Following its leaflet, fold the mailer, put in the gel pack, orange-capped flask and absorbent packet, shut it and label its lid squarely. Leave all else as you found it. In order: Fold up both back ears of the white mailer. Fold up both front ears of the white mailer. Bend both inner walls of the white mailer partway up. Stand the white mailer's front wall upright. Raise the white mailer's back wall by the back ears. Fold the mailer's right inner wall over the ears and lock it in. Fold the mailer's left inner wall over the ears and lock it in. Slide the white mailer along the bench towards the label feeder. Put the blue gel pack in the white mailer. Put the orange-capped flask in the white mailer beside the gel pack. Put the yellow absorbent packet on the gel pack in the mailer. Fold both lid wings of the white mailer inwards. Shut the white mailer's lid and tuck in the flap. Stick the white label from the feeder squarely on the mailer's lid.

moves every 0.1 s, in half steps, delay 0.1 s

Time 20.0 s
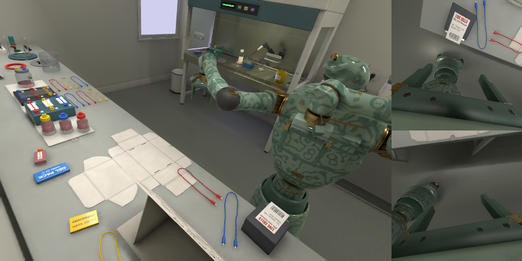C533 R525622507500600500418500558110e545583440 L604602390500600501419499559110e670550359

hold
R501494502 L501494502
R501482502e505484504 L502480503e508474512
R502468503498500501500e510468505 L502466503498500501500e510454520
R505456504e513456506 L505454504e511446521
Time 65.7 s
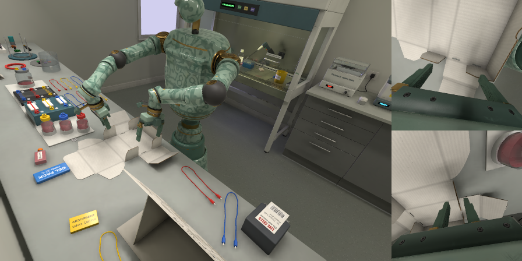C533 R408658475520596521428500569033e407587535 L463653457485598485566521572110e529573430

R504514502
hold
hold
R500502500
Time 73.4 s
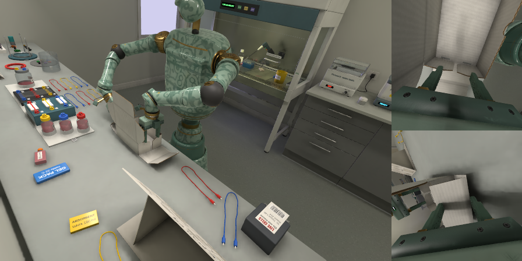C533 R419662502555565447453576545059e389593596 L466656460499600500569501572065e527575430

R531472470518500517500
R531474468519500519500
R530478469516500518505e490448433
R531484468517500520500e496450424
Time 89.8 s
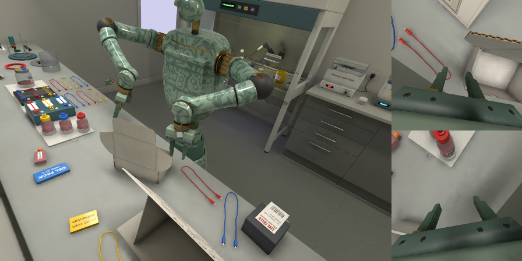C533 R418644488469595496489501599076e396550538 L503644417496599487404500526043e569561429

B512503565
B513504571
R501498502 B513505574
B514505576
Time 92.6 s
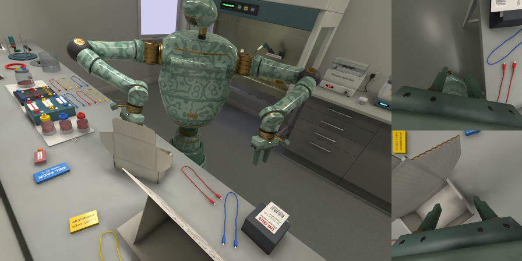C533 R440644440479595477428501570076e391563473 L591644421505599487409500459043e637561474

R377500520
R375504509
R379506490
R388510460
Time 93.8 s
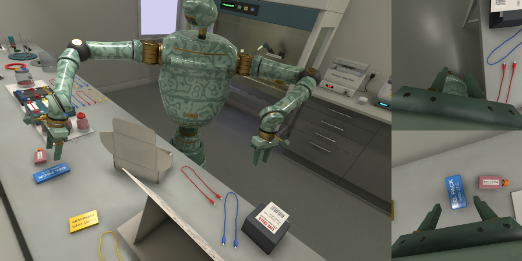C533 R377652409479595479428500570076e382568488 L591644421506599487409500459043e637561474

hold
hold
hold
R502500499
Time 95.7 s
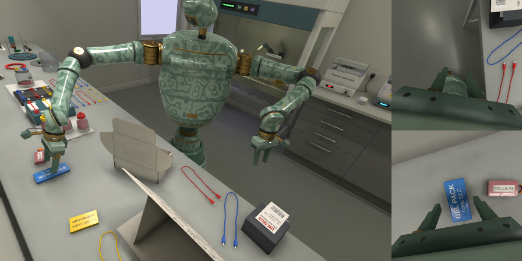C533 R375666406479595478428500570076e386573480 L591644421505599487409500459043e637561474

R500538500
R500518500
hold
hold
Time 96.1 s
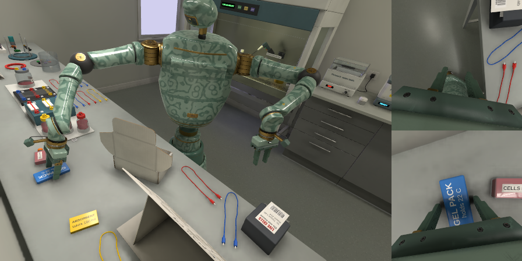C533 R375673406479595478428500570076e389577477 L591644421505599487409500459043e637561474

R500498500500500500497
hold
R500500500500500500497
hold
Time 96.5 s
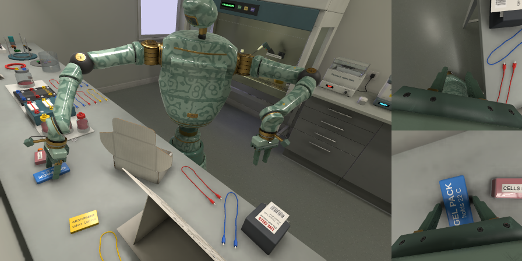C533 R375673406479595478428500570071e389577476 L591644421505599487409500459043e637561474

R501498502500500500497
hold
R500498500500500500497
hold
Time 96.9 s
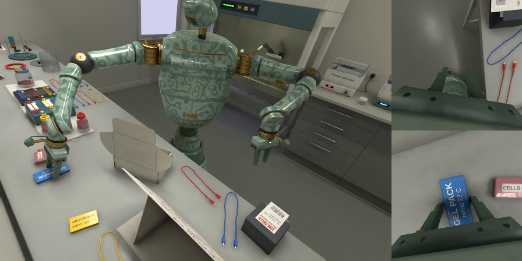C533 R375673406479595478428500570065e389577477 L591644421505599487409500459043e637561474

R501500502500500500497
R501500502
R500498500500500500497
R500498500
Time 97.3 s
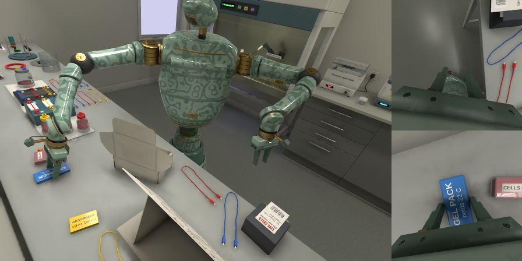C533 R375673406479595478428500570059e389577476 L591644421505599487409500459043e637561474

R500500500498500501497
hold
R501500502500500500500
hold
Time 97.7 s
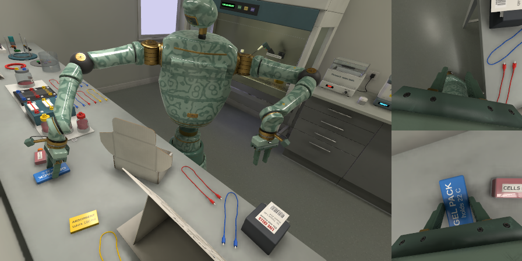C533 R375673406478595478428500570058e389577477 L591644421505599487409500459043e637561474

R498500501500500500497
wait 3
R504448507
R509400518
R527400549500494500500
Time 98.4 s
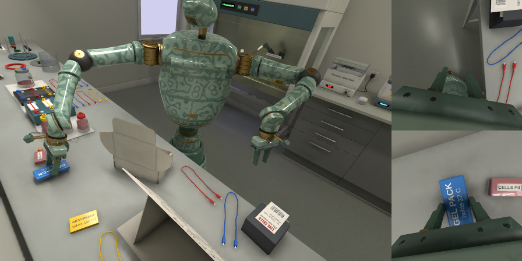C533 R376666407478595478428500570058e387575479 L591644421505599487409500459043e637561474

R546428582500490500500
R556446597500488500500
R559454602502488499500
R560458604502488499500
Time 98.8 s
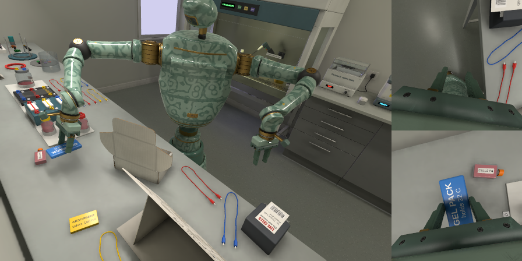C533 R385651424480595476423500564058e378570499 L591644421505599487409500459043e637561474

R563458605500488500500
R567460600500488500500
R576464589502488499500
R597478554502488499500
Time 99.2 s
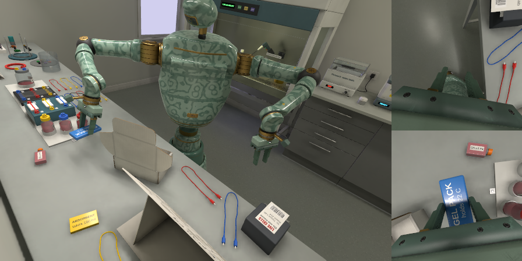C533 R399642446482595474418500557058e376571521 L591644421505599487409500459043e637561474

R615490516502486499500
R620502482502486499500
R618510462500488500500e518488350
R618514454500488500500
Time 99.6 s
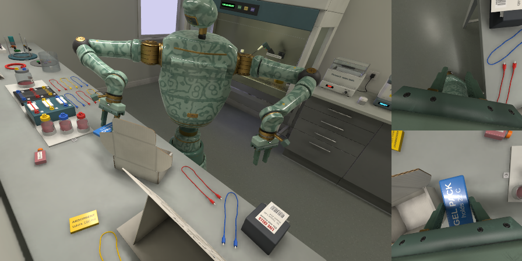C533 R424641448485595473413500549058e376570511 L591644421506599487409500459043e637561474

R617512453500488500500
R618512454499488498500
R620512453499488498500
R618512454500488500500
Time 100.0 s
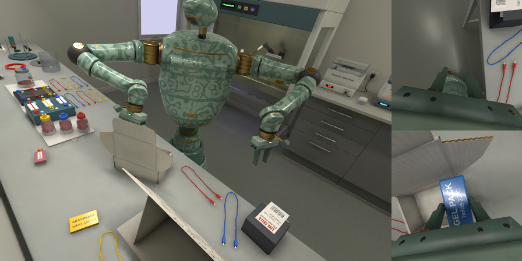C533 R449644437487595472409500541058e388569477 L591644421506599487409500459043e636561474

R615512457500488500500
R598508463499490498500
R572506472499492498500e561502454
R538502485e532496477
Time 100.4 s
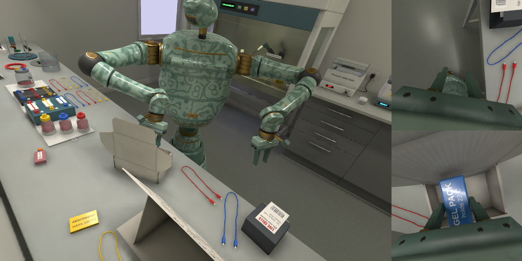C533 R472647429489595471406499534058e408570455 L592644421506599487409500459043e636561474

R513500494499498498500
hold
R498498501
hold
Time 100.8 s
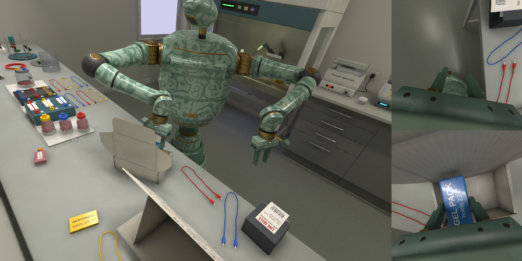C533 R475647427490595471406500533058e413570452 L591644421505599487409500459043e636561474

hold
R497542499
R496586498
R496598500
R498586501
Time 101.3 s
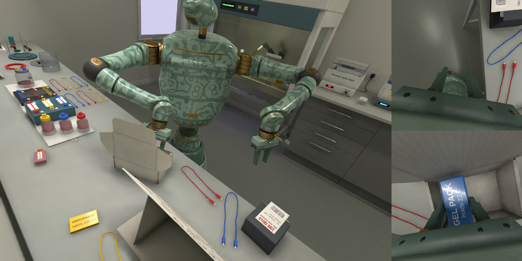C533 R475657427490595471406500533058e414576452 L591644421505599487409500459043e637561474

R499566503
R499544503500498500500
R497522495
R497506488
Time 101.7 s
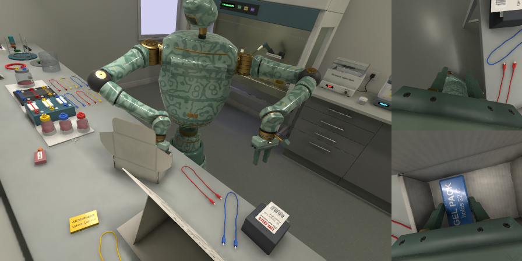C533 R474672427490595471405500532058e416586453 L591644421505599487409500459043e637561474

hold
R499500498500500500511
hold
hold
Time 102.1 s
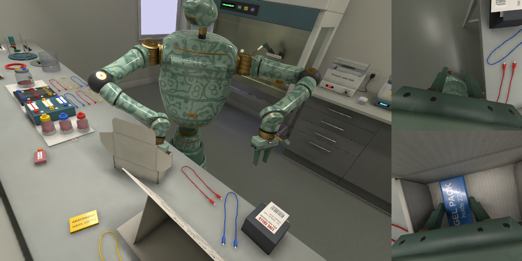C533 R474672425490595471405500532069e416586453 L591644421505599487409500459043e637561474

hold
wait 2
R500446500
R494394502e476430499
R469386508500496500500
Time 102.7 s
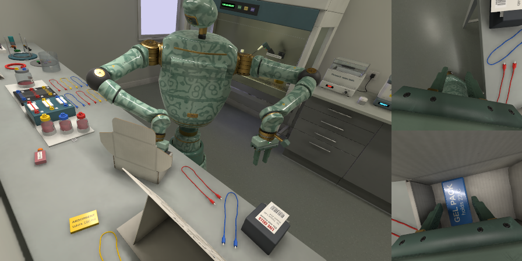C533 R474665425490595471405500532069e415584453 L591644421505599487409500459043e636561474

R442404516500488500500
R410442523500482500500
R386478526501476502500
R376496530503474501500
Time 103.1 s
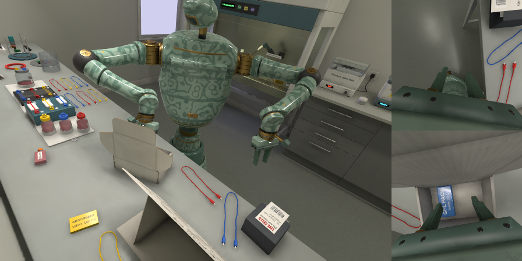C533 R459648429493595470402500522069e400571462 L591644421505599487409500459043e637561474

R379498531500476500497
R379500531500476500497
R378500529501474502500
R378500524501474502500
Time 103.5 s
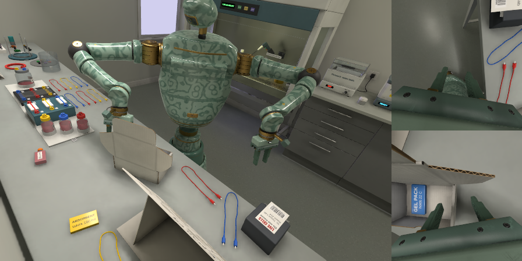C533 R432648435500595469400501503066e381571492 L591644421505599487409500459043e637561474

R376502518501474502500
R377504508501474502500
R378504496500474500500
R376506485500472500500
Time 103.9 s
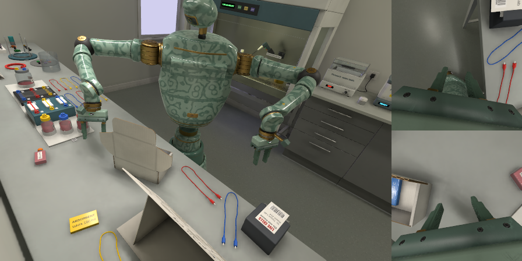C533 R405649438506595470401501483066e376570516 L591644421505599487409500459043e637561474

R377506479499472503500e501504502
R378506477499474503500e502504482
R379506476500474500497e502502463
R382506476500474500500
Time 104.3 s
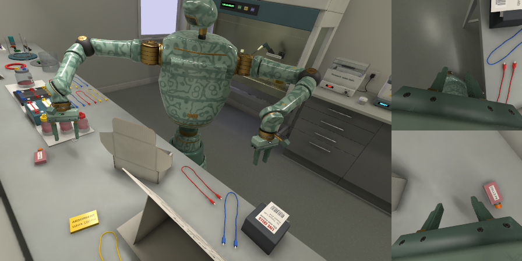C533 R377650433512595471407501464066e376570517 L591644421505599487409500459043e637561474

R383508478499474503500
R402506480499478503500
R428504485501484502500
R461502492501490502500
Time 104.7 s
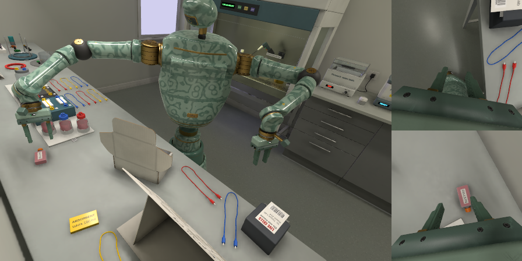C533 R354651429517595473414501449063e377571504 L591644421505599487409500459043e637561474

hold
hold
hold
hold
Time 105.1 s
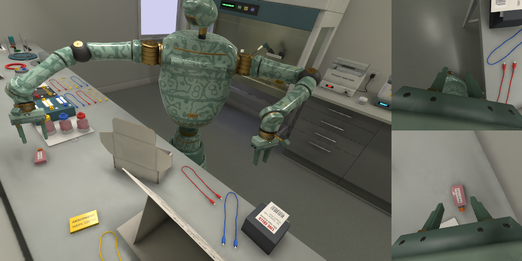C533 R351652428517595474415501447063e379572499 L591644421505599487409500459043e637561474

R501536494
R501570490499498503500
R501580490
R500570493500498500500
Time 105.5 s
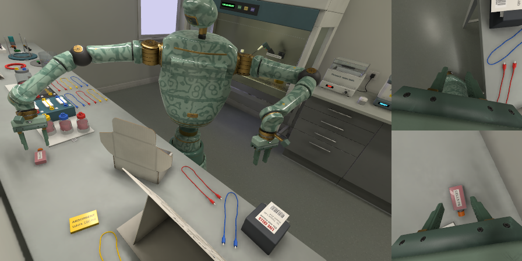C533 R351662426516595474416500446063e380575494 L591644421505599487409500459043e637561474

R501554497e520548473
R501538502e514538489
R499520503
hold
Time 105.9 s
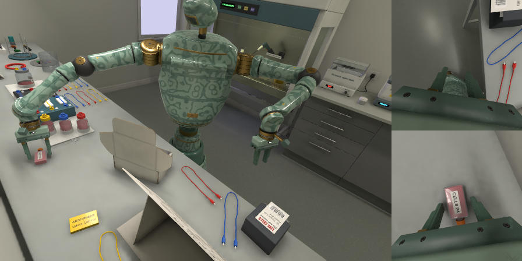C533 R351673426517595474416500446063e384585488 L591644421505599487409500459043e637561474

hold
R500498500500500500497
hold
R500500500500500500497
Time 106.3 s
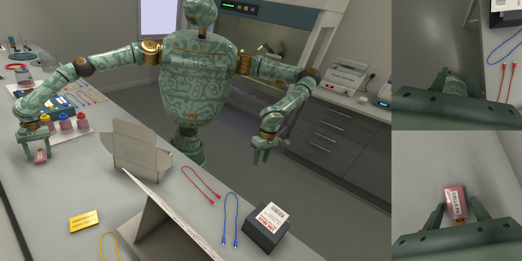C533 R351673426517595474416500446060e385585487 L591644421505599487409500459043e636561474

R499500503500500500497
R501498502500500500497
R500498500500500500497
R500498500500500500497
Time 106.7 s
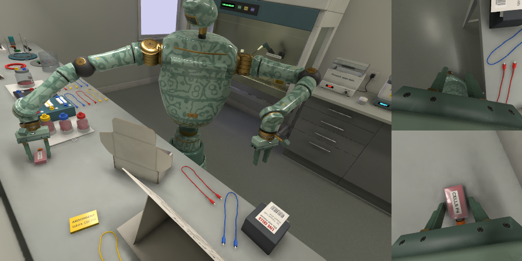C533 R351673426517595474416500446054e385585487 L591644421505599487409500459043e636561474

R500500500500500500497
R498500501498500501497
R501500502500500500497
R501498502500500500497
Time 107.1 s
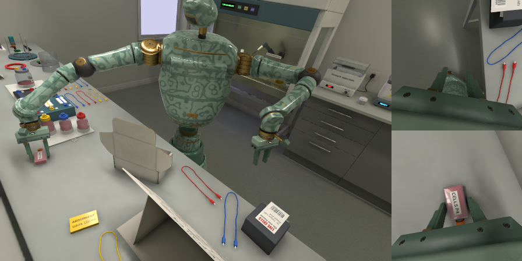C533 R351673426517595474416500446048e385585487 L591644421505599487409500459043e636561474

R500498500500500500497
R500498500500500500497
R500500500500500500497
hold
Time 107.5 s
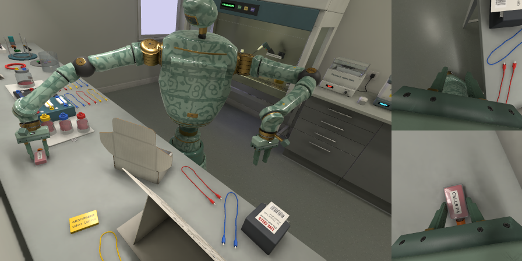C533 R351673426517595474416500446044e385585487 L591644421505599487409500459043e636561474

R501500502500500500497
hold
hold
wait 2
R506450501
